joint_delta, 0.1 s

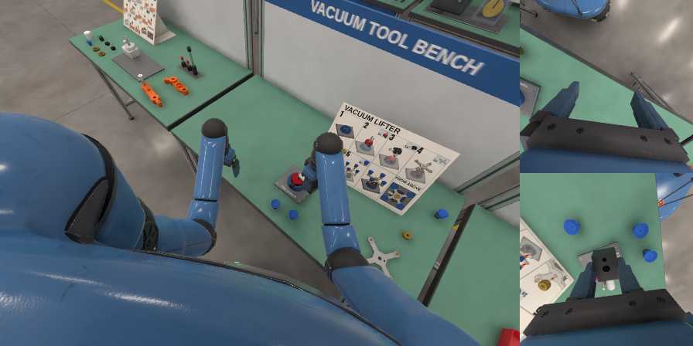R joints -26 24 87 0 -111 -34, 519 3 144, 0 1 -100, -87 50 0, 40. L joints 18 9 104 0 -113 -18, 460 336 121, 0 0 -100, 0 100 0, 94. Torso joints 741. Base. Camera 92 26 851, 47 20 -86, 39 -92 0

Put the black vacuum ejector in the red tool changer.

R485580399500521455460
